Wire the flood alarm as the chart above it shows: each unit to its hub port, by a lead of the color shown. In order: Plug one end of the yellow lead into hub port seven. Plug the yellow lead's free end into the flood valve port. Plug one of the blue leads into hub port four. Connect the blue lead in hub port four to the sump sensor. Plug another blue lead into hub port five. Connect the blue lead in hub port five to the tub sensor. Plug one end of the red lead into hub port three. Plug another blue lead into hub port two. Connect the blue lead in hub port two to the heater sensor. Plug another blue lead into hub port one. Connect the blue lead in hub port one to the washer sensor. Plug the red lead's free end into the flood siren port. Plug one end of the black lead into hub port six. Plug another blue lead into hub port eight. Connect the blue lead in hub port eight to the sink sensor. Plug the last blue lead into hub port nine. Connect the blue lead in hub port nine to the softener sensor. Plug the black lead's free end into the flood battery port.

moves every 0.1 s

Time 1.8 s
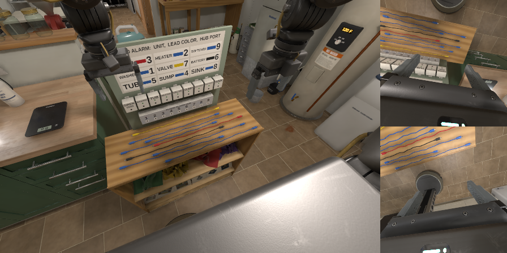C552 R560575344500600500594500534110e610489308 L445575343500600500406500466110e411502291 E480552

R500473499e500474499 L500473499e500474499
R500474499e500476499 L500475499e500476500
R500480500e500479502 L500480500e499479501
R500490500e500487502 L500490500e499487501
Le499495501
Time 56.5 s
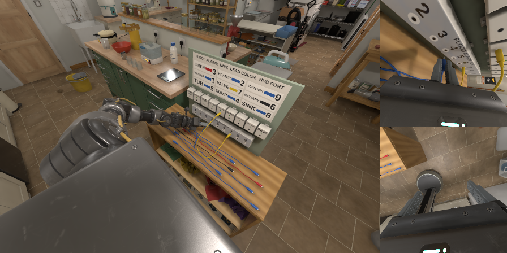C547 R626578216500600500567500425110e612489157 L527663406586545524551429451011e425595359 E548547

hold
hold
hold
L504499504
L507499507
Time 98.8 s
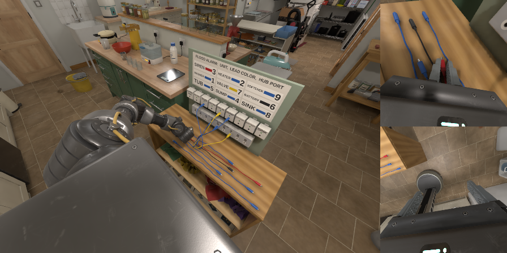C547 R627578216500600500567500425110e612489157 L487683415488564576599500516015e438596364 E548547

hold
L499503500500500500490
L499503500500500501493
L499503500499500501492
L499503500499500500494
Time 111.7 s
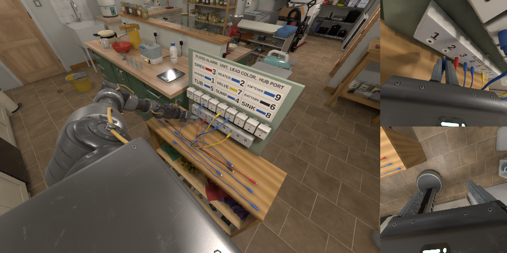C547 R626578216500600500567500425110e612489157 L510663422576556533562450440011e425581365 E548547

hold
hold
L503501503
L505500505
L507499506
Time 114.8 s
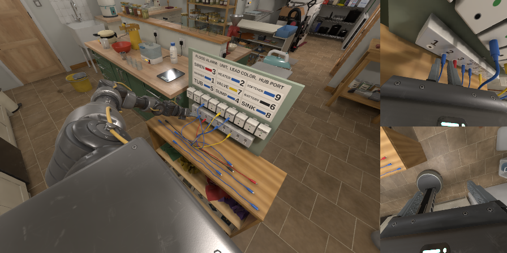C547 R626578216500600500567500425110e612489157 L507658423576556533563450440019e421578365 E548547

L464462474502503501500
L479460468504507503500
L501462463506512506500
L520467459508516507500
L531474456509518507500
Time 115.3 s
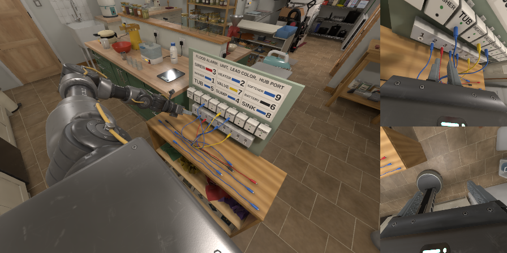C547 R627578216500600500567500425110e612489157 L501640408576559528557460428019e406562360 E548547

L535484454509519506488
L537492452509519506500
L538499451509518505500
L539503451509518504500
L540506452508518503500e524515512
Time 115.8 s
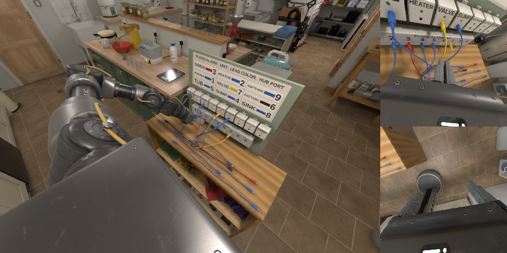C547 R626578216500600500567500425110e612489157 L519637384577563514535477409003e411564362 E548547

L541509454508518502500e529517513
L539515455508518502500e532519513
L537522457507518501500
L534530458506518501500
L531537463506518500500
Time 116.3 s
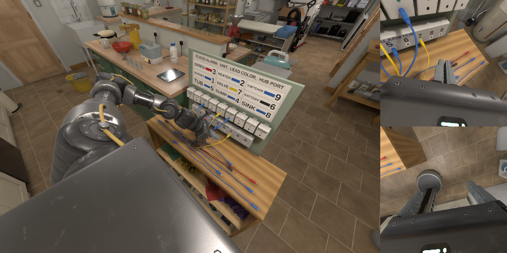C547 R626578216500600500567500425110e612489157 L537645363577564498505491401003e426575368 E548547

L528544468505518500500
L527548476504518499500
L525550484504517499500
L524551491503517500500
L520545496503514500500
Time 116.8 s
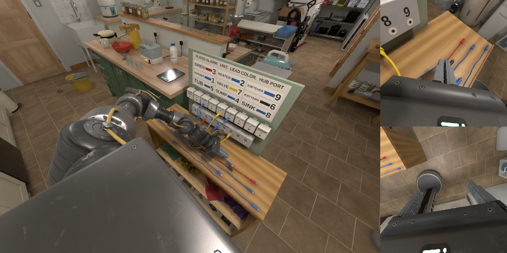C547 R626578216500600500567500425110e612489157 L551669351574564480475498403003e446591367 E548547

L516534500502511500500
R500500499 L509522500501507500533
L504509500
hold
hold
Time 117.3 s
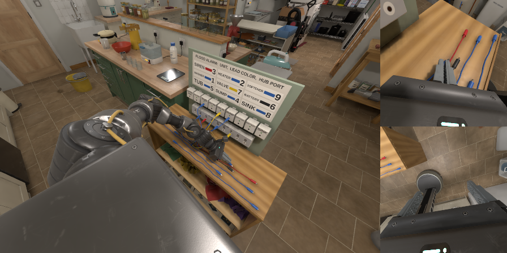C547 R626578216500600500567500425110e612489157 L555679351571564472464500407003e455596366 E548547

hold
hold
hold
hold
hold
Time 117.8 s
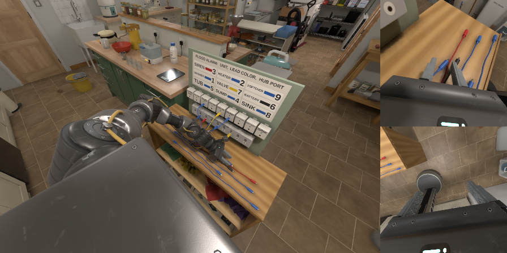C547 R626578216500600500567500425110e612489157 L555679351571564473464500407036e455596366 E548547

hold
hold
hold
L501502499500502500492
L503504498500504500500
L504506497
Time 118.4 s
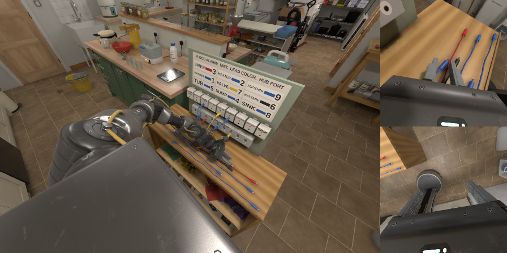C547 R627578216500600500567500425110e612489157 L556680351571564470462500408028e456596366 E548547

L504508497
L505506499
L508503504
L510500508
L511501508
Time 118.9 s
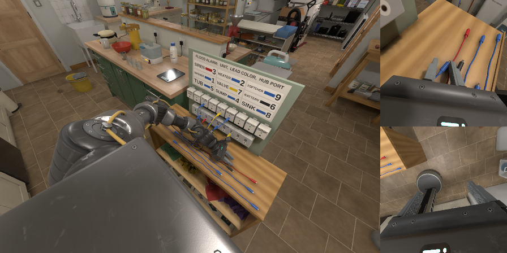C547 R627578216500600500567500425110e612489157 L560682352570564470461500408028e460598365 E548547

L507503505
L502505502
L499504500
hold
L500501500
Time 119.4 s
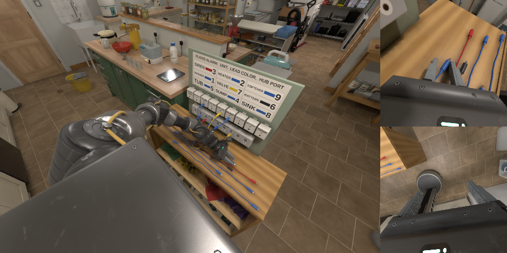C547 R627578216500600500567500425110e612489157 L561683353570564470461500408028e462599364 E548547

L500501500500500500472
hold
hold
hold
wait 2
L496493501
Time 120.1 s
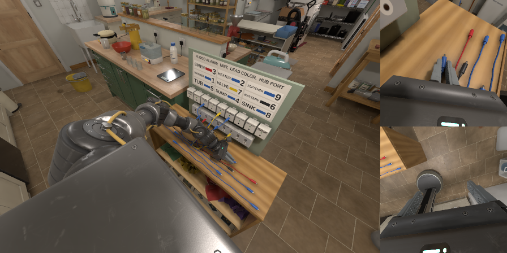C547 R627578216500600500567500425110e612489157 L561683353571564470461500408011e462599364 E548547

L491485503500498500500
L477477511500492500500
L464475516499486500500
L459468520497482500500
L463461520496481500500
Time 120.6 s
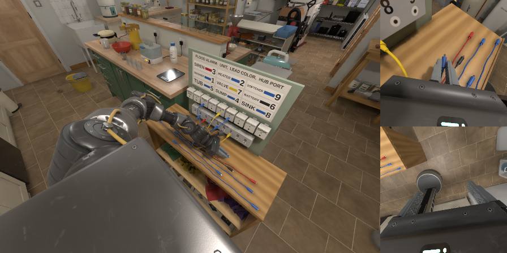C547 R626578216500600500567500425110e612489157 L548673359574565481477498403011e445592367 E548547

L474453518496481500500e459468504
L484447517496480500500
L490442515496480500500
L490442515496480500500
L489444517495481499500
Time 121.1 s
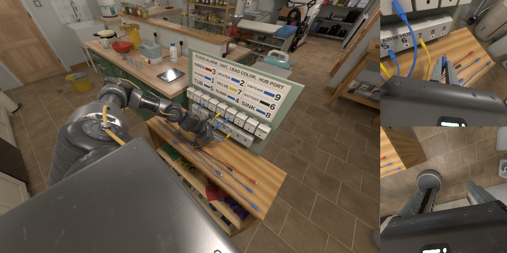C547 R626578216500600500567500425110e612489157 L539647367577564503511492401011e428576368 E548547

L486447521495481499500
L481456529495481498500
L475466538494480498500
L471479544493480497500
L469489547493481497500
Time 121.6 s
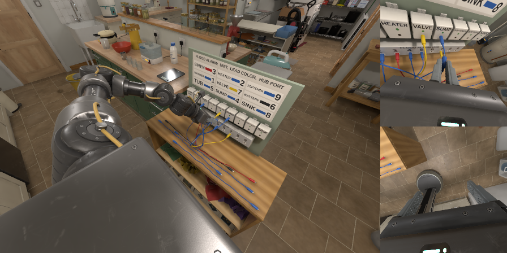C547 R626578216500600500567500425110e612489157 L529627383574563522542481411011e416565366 E548547

L468501547494481496500
L472510547494481496500
L489521540494482495500
L507526533494483495500
L517522524496489497500
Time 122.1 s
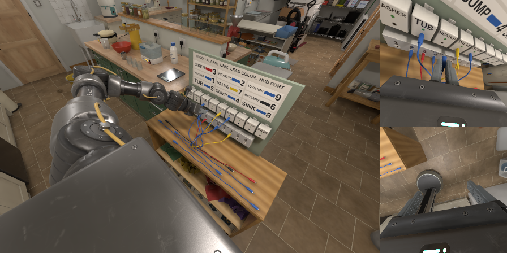C547 R627577216500600500567500425110e612489157 L521633403570561537565468431011e415566365 E548547

L518511518499494498500e521509509
L511503510e514503506
Le505501502
hold
hold
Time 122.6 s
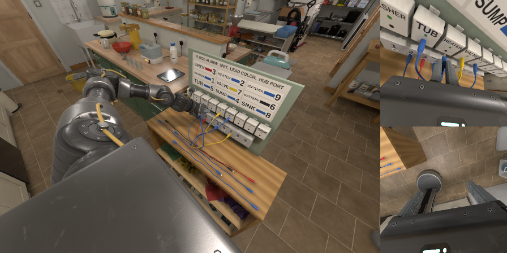C547 R627578216500600500567500425110e612489157 L525636408569560541568466435010e420569367 E548547

hold
L501500500
hold
hold
hold
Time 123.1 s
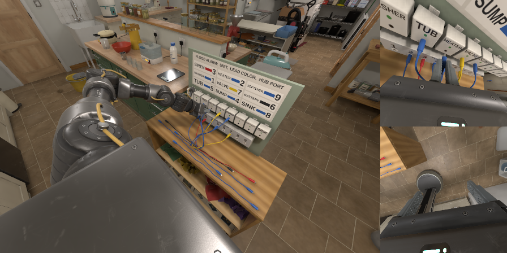C547 R626578216500600500567500425110e612489157 L525636408569560541568466435010e420569367 E548547

hold
hold
L501500500
L502500501
L504500504
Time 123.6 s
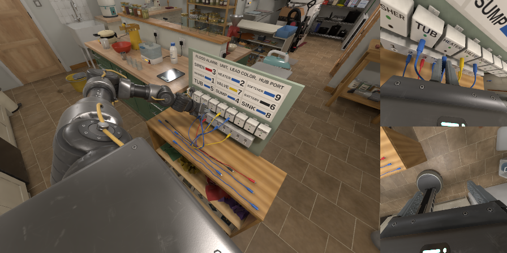C547 R627578216500600500567500425110e612489157 L525636409569560541568466435010e420569367 E548547

L506500506
L508500508
L508500508
L508500508
L508500509
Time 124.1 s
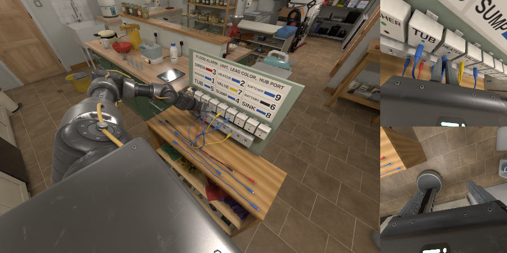C547 R627578216500600500567500425110e613489158 L529636412569561540568466435010e424570369 E548547

L509500510
L509500511
L508499510
hold
L504499506501499499500
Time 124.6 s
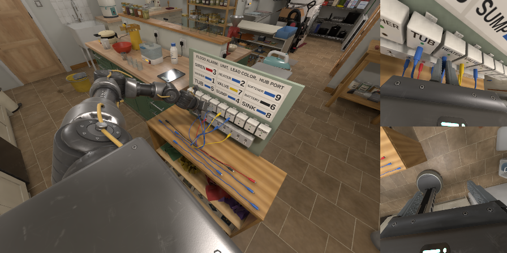C547 R627578216500600500567500425110e613489158 L530636413569562539568466435010e426571369 E548547

L502499503
L500499501
L499499499
hold
R500500500 L499499499
hold
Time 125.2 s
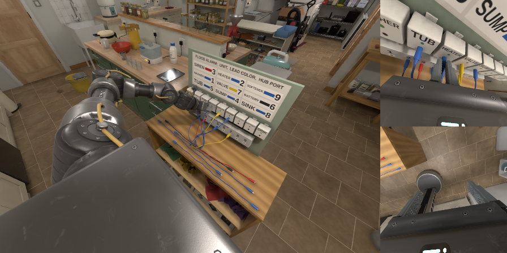C547 R627578216500600500567500425110e612489157 L528636412569561540568466435010e424570368 E548547

L498500499
hold
hold
R499499500 L498499499500499500510
L498499499500499500509
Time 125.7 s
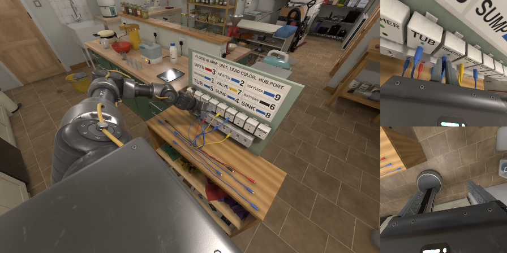C547 R626578216500600500567500425110e612489157 L528636412569560540568466435010e424570368 E548547

hold
R499500499
L498498498
R501500499 L492492494
R501500499 L482483489
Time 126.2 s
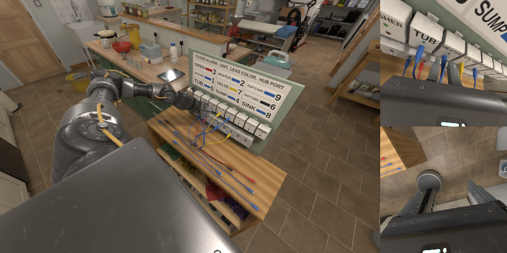C547 R626578216500600500567500425110e612489157 L527635411569560541568466435019e422569367 E548547

L469473482
L460470478500501501500
L455472476499501503500
L454489480499499507487
L454517487498497513500
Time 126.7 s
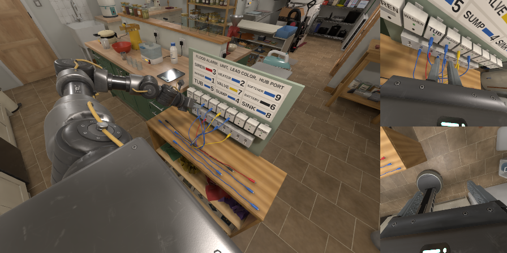C547 R627578216500600500567500425110e612489157 L509623402566563541570468436019e405557360 E548547

L453538493498494517500
L451543496498490517500
L452540497500486514500
L455539496501483511500
L464540497503481508500
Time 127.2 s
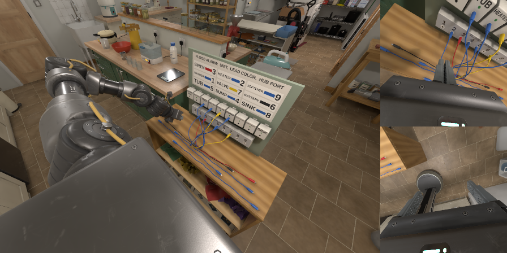C547 R627578216500600500567500425110e612489157 L485642399541577549586486451003e402556357 E548547

L474543499504479506500
L483543502505479505500
L490540506505480503500
L494536509506480502500e529532512
L497534512507480502500
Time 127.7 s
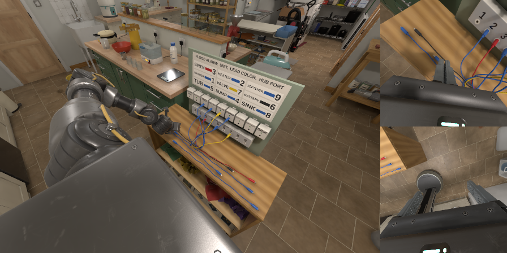C547 R627578216500600500567500425110e612489157 L476662400515575565598496482003e411569362 E548547

L500530514508480502500
L501531514508480502500
L501529514508481502500
L501526512507483503500
L501518509505488502533
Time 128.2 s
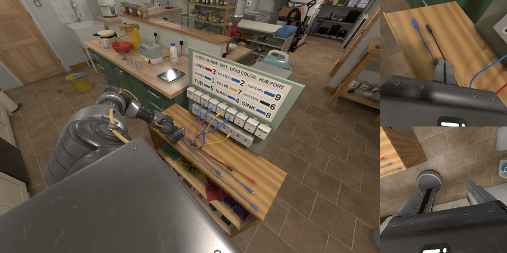C547 R627577216500600500567500425110e612489157 L476677407490566575599499514003e427587364 E548547

L501509504502494501500
hold
hold
L500500500
hold
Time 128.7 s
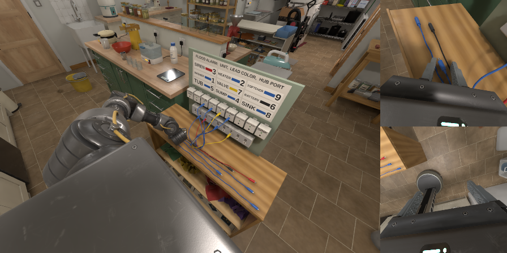C547 R627577216500600500567500425110e612489157 L477679408485564575598500519036e430590364 E548547

hold
hold
hold
L499501501
L499504502
L499506503
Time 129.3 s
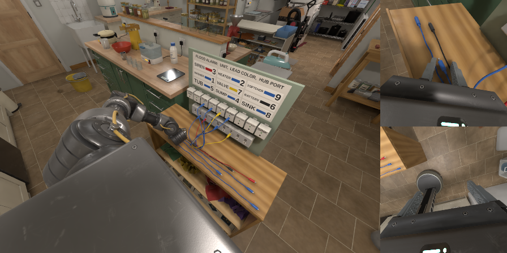C547 R627577216500600500567500425110e612489157 L476680409485564575598500519036e430590364 E548547

L499507502
L498505501
hold
hold
L500500500
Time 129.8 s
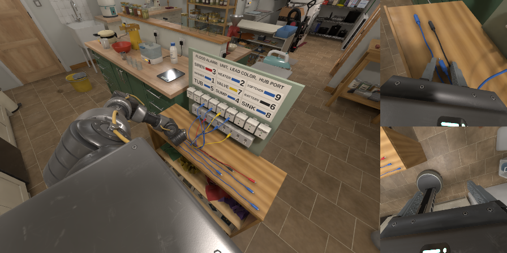C547 R627577216500600500567500425110e612489157 L476682409485564575598500519036e431591364 E548547

L500500500500500500479
hold
hold
hold
hold
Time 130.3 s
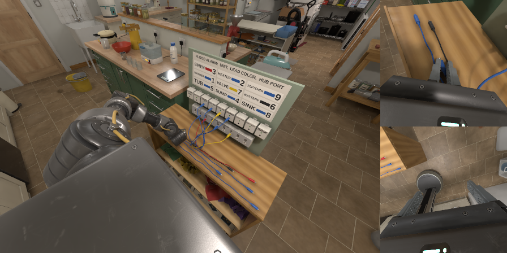C547 R627578216500600500567500425110e612489157 L476682409485564575598500519015e431591364 E548547

L499501500
L498501499
L496501499
L496502499
L497505500
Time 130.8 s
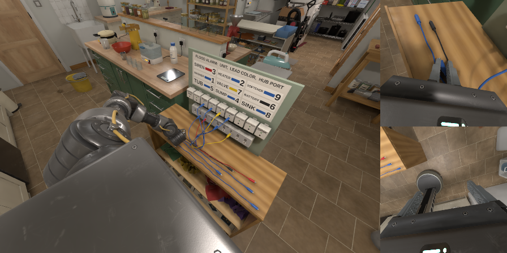C547 R627578216500600500567500425110e612489157 L475682409486564575598499519015e431590364 E548547

L498506500
L498506500
R499500502 L498506500499500501492
L498506500499500501492
L497506500499500501492
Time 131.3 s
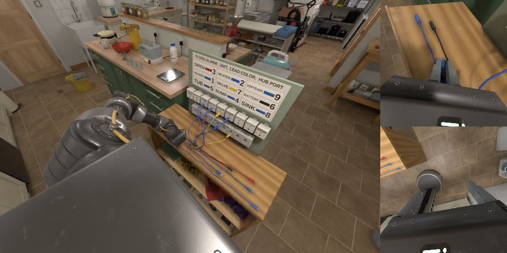C547 R626578216500600500567500425110e612489158 L475682410485563576598499520012e431591364 E548547

L498506500499500500494
L498506500498500501494
L498506500498500501494
hold
hold
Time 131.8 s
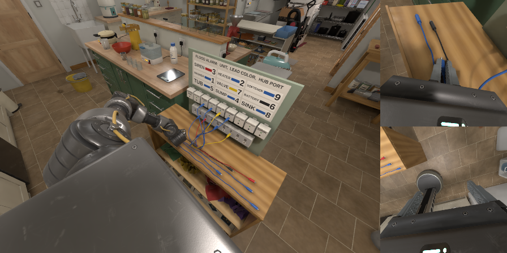C547 R626578216500600500567500425110e612489158 L475682410485563576598499520012e431591364 E548547

hold
hold
L499497498499501500500
L499487495499503500500
L501470489499507499500
R500499499 L504456485500510498500
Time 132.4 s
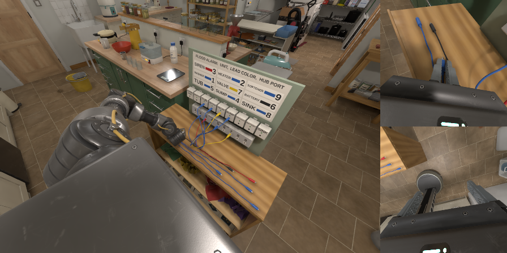C547 R626577216500600500567500425110e612489157 L475677407488564576599499516011e427587363 E548547

L506445486501514497500
L507442494501515496500
L507442504500516495500
L509442511499516494500
L509442514499516493500
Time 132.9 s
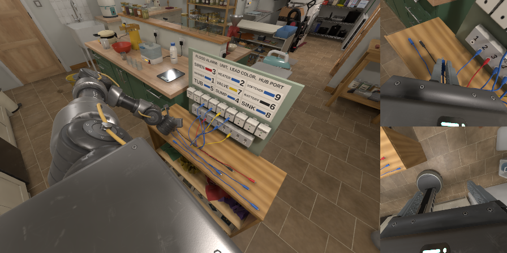C547 R627577216500600500567500425110e612489157 L478650405511564576599493491011e411566363 E548547

L508442515499516493500
L506450519499516493500
L504463523498516492500
L505496526497516491500
L507527525497516490500
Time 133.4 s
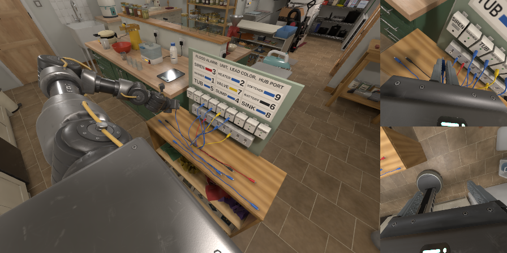C547 R627578216500600500567500425110e612489158 L482630415539563567592480466011e399554356 E548547

L508549521496516490500
L509556516495516490500
L516553513494516489500
L525548512493516489500
L534540515493514490500e543539517
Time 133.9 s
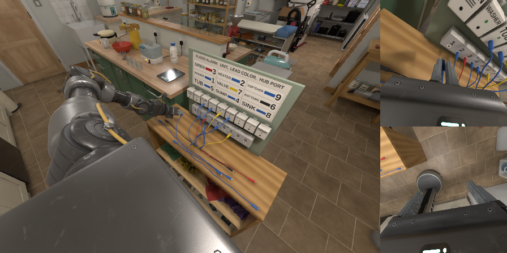C547 R627577216500600500567500425110e612489157 L489654423566559546574460445011e410567362 E548547

L537533517493512491500
L532520517495508494500
L522511514497504498500
L511502509
L504499503500500500500
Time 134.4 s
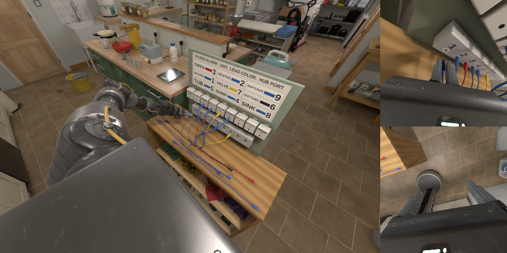C547 R627578216500600500567500425110e612489157 L502664430576556533563450440011e426580366 E548547

hold
L499500500
hold
L500500500502499498500
L500499500505496495500
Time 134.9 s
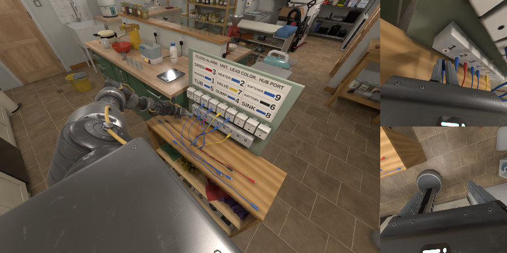C547 R627578216500600500567500425110e612489157 L502664430576555534563450440011e426581366 E548547

L499499500508494493500
L499499500510493491500
L500499500510492490500
L500500500509492491500
L501500501507494493500
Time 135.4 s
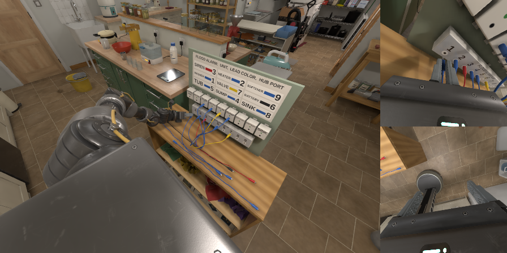C547 R627578216500600500567500425110e612489157 L502663431578538550563450440011e425588363 E548547

L504500504
L507499507
L508499508
L507500507
L506500506
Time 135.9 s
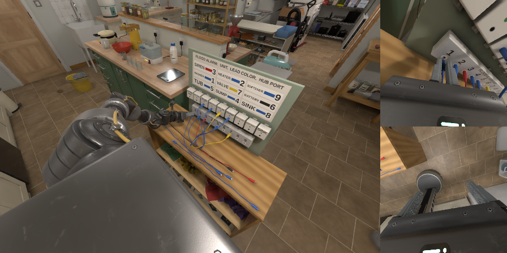C547 R627578216500600500567500425110e612489157 L504663434578534553563450440011e428592362 E548547

L505500506
L505498507
L506498507
hold
L505497507
